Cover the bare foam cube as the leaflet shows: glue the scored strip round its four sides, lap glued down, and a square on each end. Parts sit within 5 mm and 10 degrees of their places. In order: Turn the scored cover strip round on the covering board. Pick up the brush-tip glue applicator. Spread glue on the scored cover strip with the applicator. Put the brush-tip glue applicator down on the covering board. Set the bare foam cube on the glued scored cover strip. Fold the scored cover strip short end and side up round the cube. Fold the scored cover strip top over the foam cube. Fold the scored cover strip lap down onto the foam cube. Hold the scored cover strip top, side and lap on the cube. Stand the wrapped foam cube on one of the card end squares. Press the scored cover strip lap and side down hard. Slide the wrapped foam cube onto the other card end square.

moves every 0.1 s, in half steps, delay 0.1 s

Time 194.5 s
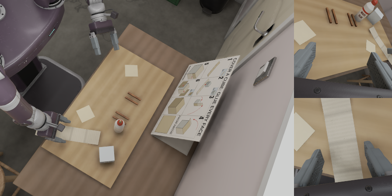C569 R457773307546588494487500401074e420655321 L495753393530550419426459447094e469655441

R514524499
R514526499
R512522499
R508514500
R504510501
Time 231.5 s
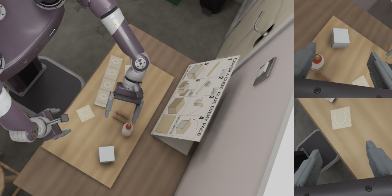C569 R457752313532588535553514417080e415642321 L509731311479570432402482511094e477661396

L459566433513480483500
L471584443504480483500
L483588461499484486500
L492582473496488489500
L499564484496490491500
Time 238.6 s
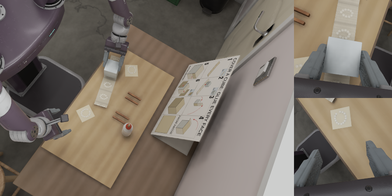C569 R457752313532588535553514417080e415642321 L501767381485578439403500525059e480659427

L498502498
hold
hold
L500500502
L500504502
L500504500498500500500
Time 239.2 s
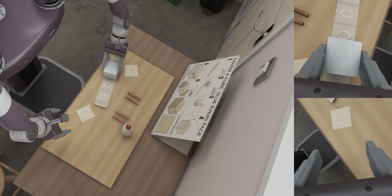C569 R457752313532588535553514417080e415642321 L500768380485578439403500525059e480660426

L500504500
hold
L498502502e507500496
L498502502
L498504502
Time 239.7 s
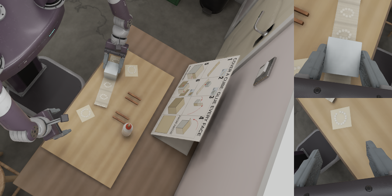C569 R457752313532588535553514417080e416642321 L501769380485577439403500525059e482661425

hold
hold
R497498507490484502514 L498502500
R497498515478466503500
R498496521468450503500 L498500500
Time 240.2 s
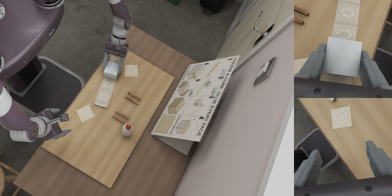C569 R456752313529589534557512419094e416641322 L501769380485577439403500525059e482661425

R499496525462436502500
R504494526459430501500 L498498502
R510490527458428497500 L498496502
R517488531459428492500 L498496500
R524488536461430488500 L496494501
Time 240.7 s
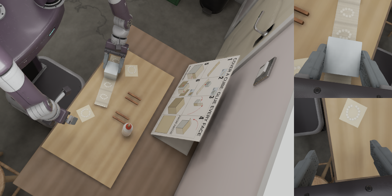C569 R458751320516598512593490464094e418636335 L501769380485578439403500525059e482661425

R530486543461432482500 L498488500
R533484548463434479500 L498478500
R534482554466436477500 L499464496
R535482558470438476500 L500454490
R523486548478452482500 L499458486500498502500
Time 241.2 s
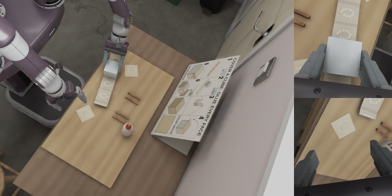C569 R466747332532594491590473533094e415633349 L501765380485578439403500524059e480658426

R513490534487468488500 L500466482499494506500
R512492526492476493500 L502474479498494511500
R510492527494478493500 L502474479498494511500
R508492527492478493500e460520515 L502472479498494509500
R506492527490476494500e474512512 L498472480498494509500
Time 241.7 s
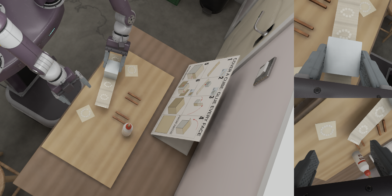C569 R471745341545589490571471564094e407636355 L501756375483576438402494520059e477653425

R507490533490466490500e503492505 L499468467500488518500e494496499
R510488545486454485500 L504464452500482531500
R512492555486444481500 L505464446504480538500
R507496541482436475500 L503464438510476545500
R505498523483434471500 L502464434515474550500
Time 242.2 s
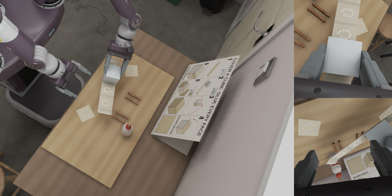C569 R473743351558582498540474588094e404637357 L502747365475572436404473507059e477652421

R512504497487444470500 L503470438518476547500
R519510473492456473500 L504478450521480540500
R520510469495470478500 L503486465518484529500
R517508476499484486500 L501492477512488520500
R508502488500494492500 L498494490506494509500
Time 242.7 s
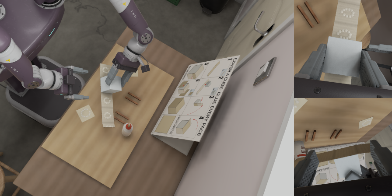C569 R478745349572566520489482598094e413642347 L504741350459570442423439481059e482656412

L498496498
hold
hold
hold
hold
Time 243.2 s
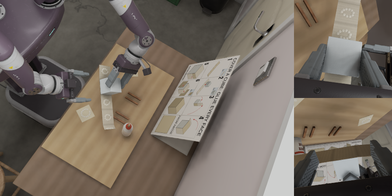C569 R479745347574564522486482597094e414643345 L504740348458570443426437477059e482656411

R500500500
R500500500
hold
hold
R521504502
R542512505498500500500
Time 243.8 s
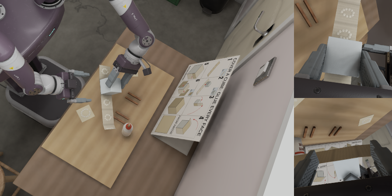C569 R479745347574564522486482597094e415644345 L504740348458570443426437477059e482656411

R551526509
R552536513
R546534515
R539524512
R530508508
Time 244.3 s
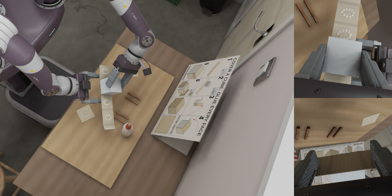C569 R493753350573564522486482597094e426651345 L504740348458570443426437477059e482656411

R523494503
R516486501
R516480501500500500491
R516478499
R514480499500500500489
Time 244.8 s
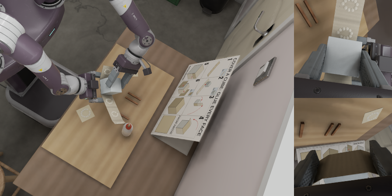C569 R499752351573564522486482597085e429652346 L504740348458570442426437477059e482656411

R514482499
R513484501
R506490501
hold
hold
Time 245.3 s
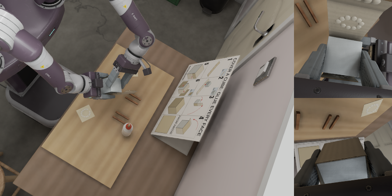C569 R503748351573564522486482597074e428650347 L504740349458570442426437477059e482656411

R498498500500500500490
R498498500500500500490
R498498500500500500490
R498498500500500500490
R498498500500500500490
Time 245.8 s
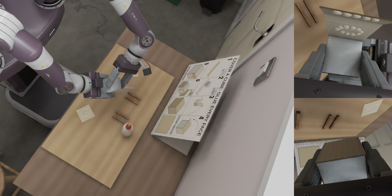C569 R503748351573564522486482597067e428650347 L504740348458570442426437477059e482656411

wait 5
R496498501
hold
hold
L498498502500500500517
hold
hold
hold
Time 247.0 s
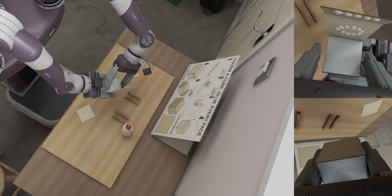C569 R503748351573565522486482597066e428649347 L504740349458570442426437477076e482656411

L500494502
L512478516
R497498503500498498500 L521462530496502499497
R494496501499492494500 L520468526473520498500
R487494499498484490500 L514482515450538494497
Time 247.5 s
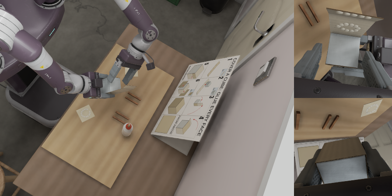C569 R502747351574564523485483597066e428650347 L507735353457568441425436482073e483655413

R480492492498472482500 L506490509435542485500
R471488490496458472500 L500486508429540472497
R465484489495448466500 L492478510428540460500
R463482490497448466500 L486472509433542453497
R469486490498458474500 L489476504446544458500
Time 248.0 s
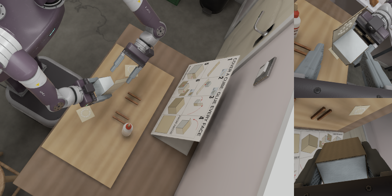C569 R496745348574549546450494586066e428653337 L508731355444541428417466545064e490663418

R478492494498472482500 L491482498460544468497
R489496498500486490500 L497490495475538479500
R496498501501494496500 L497494495485528489497
L497496497493514495500
hold
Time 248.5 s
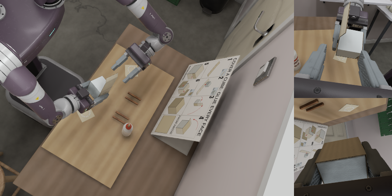C569 R492744347569541560434501576066e428657329 L507727354430536438434501575058e494670415

hold
R498498500
hold
R498498500 L498500500
hold
hold
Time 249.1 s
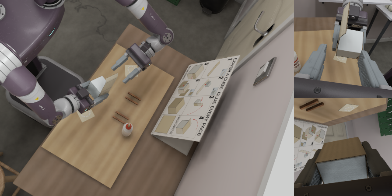C569 R492743347569541559435501576066e428657329 L507727354430536438434501575058e494670414

L498498500
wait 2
L477494491502500498500
L457490479503500497500
L448482468
L450478466
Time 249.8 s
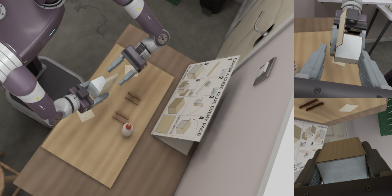C569 R492743347569541559434501576066e428657329 L501726351430537439434501575058e491667413

L456480475
L461490490
L465498508
L469504519
L473510524
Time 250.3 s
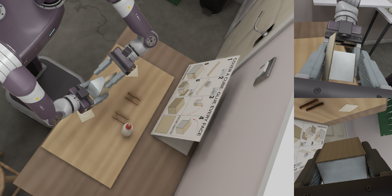C569 R492743347569541560434501576066e428657329 L490724347431538439434501575058e484660411

L474514522
L477514517
L480514512
L485514507
L490512502
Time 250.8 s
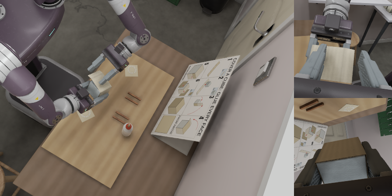C569 R492743347569541559435501576066e428657329 L484728352431537439434501575058e482658413

L494510499
L496508499
L496506499
hold
hold
L503500495
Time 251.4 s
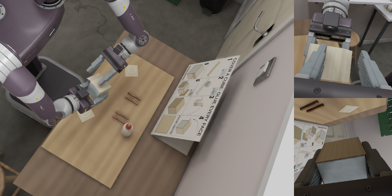C569 R492744347569541559435501576066e428658329 L484729352431537438434502575058e482659413

L510498490502500500503
L515500484
L515500483500500500509
L513500485
L512500487500500500510
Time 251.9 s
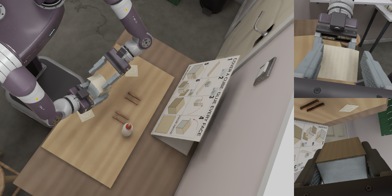C569 R492744346570541559435501576066e428658329 L487729349430537439435501576068e483661411

L509500492
L505500495500498498505
L505502497
L506508499500500500497
L504514501
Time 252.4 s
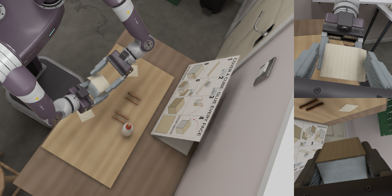C569 R492743347569541559435501576066e428657329 L489730347431538439434502575082e485663410

L503516503500500500495
L503518505
L503518503500500500496
L500514502
L498510502
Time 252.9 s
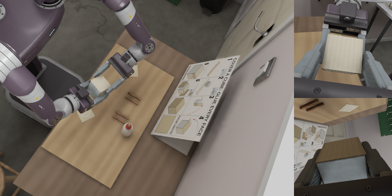C569 R492743347569541559435501576066e428657329 L491735347430537439435501576072e487667409

hold
hold
L500498500500500498460
L500498500500500498460
L498498500500498500490
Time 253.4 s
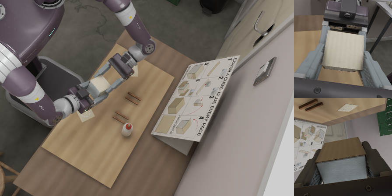C569 R492743347569540560434501575066e428657329 L491736347430538439435502576064e487668409

L496498501500498500490
L498498500500500500490
L498498500500500500490
hold
hold
hold
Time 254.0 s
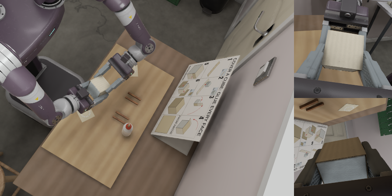C569 R492743347569540560434501576066e428657329 L491736347431538439434501575063e487668409

R498498502498500500522
hold
hold
hold
R488492492
R470482476
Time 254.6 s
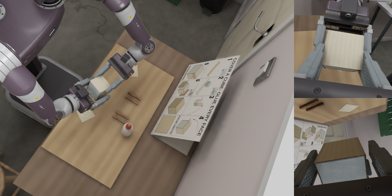C569 R492743347569541559434502576088e428657329 L491736347431538439434501575063e487668409

R456474465
R451472463
R455468454500506498500 L496502499510496506500
R464460436500520498500 L495510497526490517500
R469464421499530496500 L492516493545482527500
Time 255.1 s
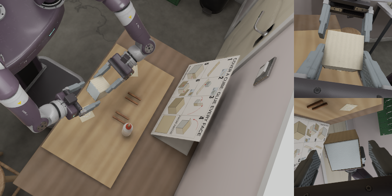C569 R482737337571541557436502577088e419652325 L491736347431538439433498575063e487668409

R470480410497530497500 L489520488561472538500
R475496401497528497500 L488526484570466542500
R478506398498528498500 L488526482572464542500
R481510404498528498500 L488524484574460541500
R484512416498528498500 L486524485574458541500
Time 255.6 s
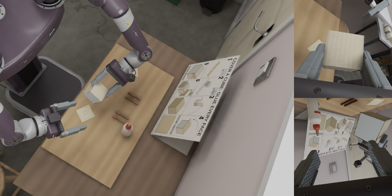C569 R474733312584540536459505591088e408650320 L488743343430546445430440538063e487669404

R488508437496526499500 L486524485574458537500
R494506462496524499500 L486524485573456535500
R498502482498516498500 L487526486571452536500
L489526486571450534500
R498498500 L491528488570448532500
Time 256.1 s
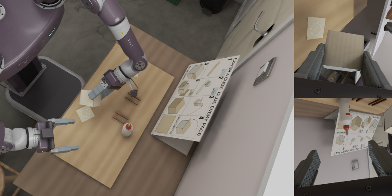C569 R472735297591539517479507597088e405652316 L485750339432556453459418460063e485670398

L490530490570448532500
L492532490570446530500
L492534491569444528500
L495534495565444525500
L498534498556450521500
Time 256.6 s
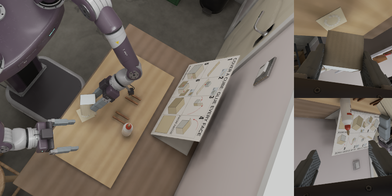C569 R472735297591539516479507598088e405652316 L483759335435565461514460410063e484674393

L498528500545458517500
L498520502533468511500
L498512502520482506500
L498504502509492502500
hold
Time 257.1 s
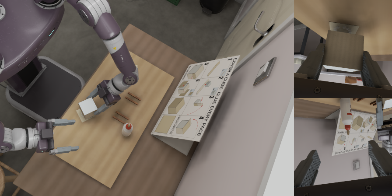C569 R472735297591539516479507598088e405652316 L482766334439571465549499413063e483676390

hold
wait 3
R501498504 L501498504
hold
L499498504
hold
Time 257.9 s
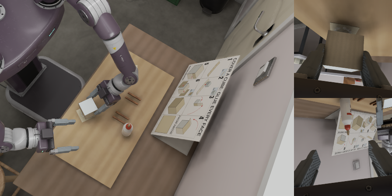C569 R472736297591539516479507598088e405652316 L482766335439571465550500413063e483676390

hold
L494502499
L489508496
L485512495
L487512495498498500500
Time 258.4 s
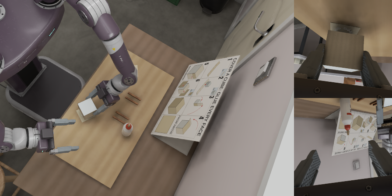C569 R472736297591539516479507598088e405652316 L481767334439571465550500413063e483677390

L489514496
L492516500
L494514501500500500500
L496512501
L498510500
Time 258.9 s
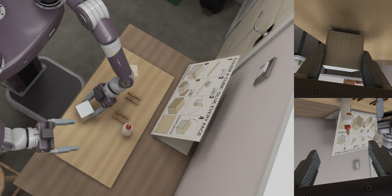C569 R472736297591539516479507598088e405652316 L478772333439570464550500413063e482679388

L500508502
L500506502
L498506502
R501498504 L498508502
hold
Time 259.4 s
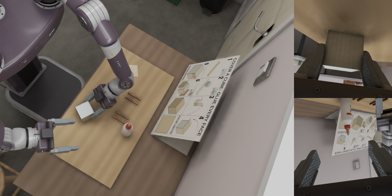C569 R472735297591539516479508598088e405652316 L478773333438570464550500414063e483681388

hold
hold
hold
hold
hold
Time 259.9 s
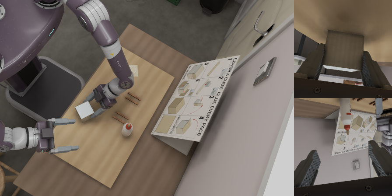C569 R472735297591539516479508598088e406652316 L478773333438570464550500414063e483681388

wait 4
L499506504
L499502504
hold
L498498502
hold
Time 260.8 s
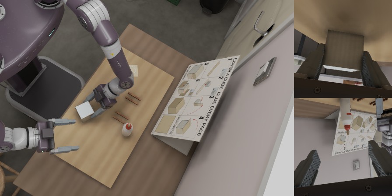C569 R472736297591539516479507598088e406652316 L478773333438570464550500414063e483681388

L498496502
R498498502
R499498504496498499506 L498494502
R501494512481488498500 L498486502
R503490522464476493500 L501478504
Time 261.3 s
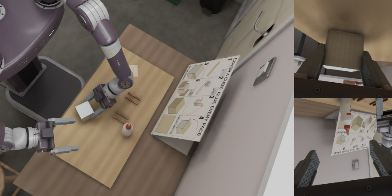C569 R472735297591539517477511597094e405652316 L478772333439570464550500414063e482680388

R505486534446462489500 L501458506503496503500
R507484541431450484500 L504440509508486509500
R505480544426446481500 L507428515521462520500
R503480544426444479500 L512424518532440536500
R503480544427444477500 L514432519538430545500
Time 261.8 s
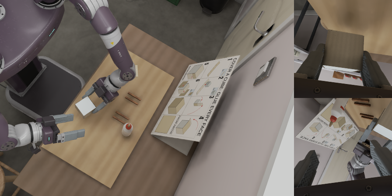C569 R474732307586540531449563559094e406650321 L480758334440568459566515427063e481670392

R503478544429444472500 L514442517539428549500
R503480544430444470500 L514450517538428551500
R505482544432442468500 L514456517538430553500
R505486542434442467500e503504522 L514460517537432556500e503486516
R506488540435444465500 L514462515535432558500e500472529
